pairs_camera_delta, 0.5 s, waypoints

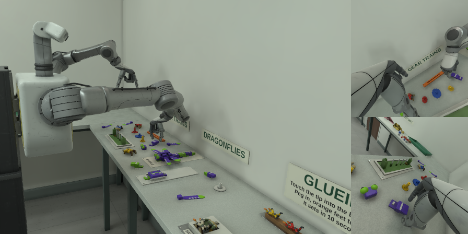R -109 120 1583, -4 97 24, -76 -19 62, 26, tips 14 22 134, 16 80 136, 7 47 80, -11 43 72. L -282 -177 1633, -4 97 24, -85 9 -51, 73, tips 9 10 133, 16 -112 134, 6 -47 80, -11 -44 72. Base. Camera 545, 4 -97 -25

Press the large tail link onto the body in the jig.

R: position x=-2 y=+15 z=+3 rotation rx=+0.2 ry=-0.1 rz=+0.1 grip=-11 thumb thumb_x=+1 thumb_y=+6 thumb_z=+0 index index_x=+0 index_y=-10 index_z=+0 middle middle_x=+0 middle_y=+0 middle_z=+1 ring ring_x=+0 ring_y=+0 ring_z=+0 | L: position x=+0 y=-1 z=+0 rotation rx=+0.1 ry=+0.0 rz=+0.0 grip=+1 thumb thumb_x=+0 thumb_y=+0 thumb_z=+0 index index_x=+0 index_y=+0 index_z=+1 middle middle_x=+0 middle_y=-1 middle_z=+1 ring ring_x=+0 ring_y=+0 ring_z=+0 | base forward=+0 left=+0 turn_left=+0.0
